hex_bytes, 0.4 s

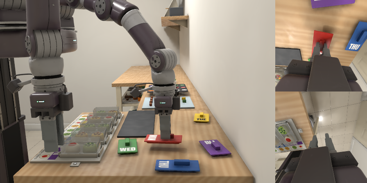R -198 222 598, 0 100 0, -9 0 -100, 28. L 73 284 808, 1 100 -1, -19 0 -98, 13. Base. Camera 330, -1 18 98, 100 4 0

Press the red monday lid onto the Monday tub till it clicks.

7FC7FE7FE800800800B2A52A4D26C580080E7B7E9F800800800
